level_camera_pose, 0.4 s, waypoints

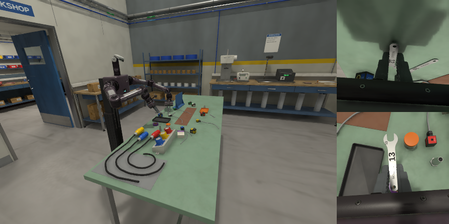R -126 500 1369, 57 82 -5, -9 0 -100, 13. L -20 634 1745, -7 82 -57, 99 0 -13, 13. Base. Camera 652, -1 35 94, 100 4 0
R469625592557582495491500400013 L495658686493582443599500487013 B500500500

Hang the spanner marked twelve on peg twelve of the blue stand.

R469625592557582495491500400000 L493645694495582442600506499000
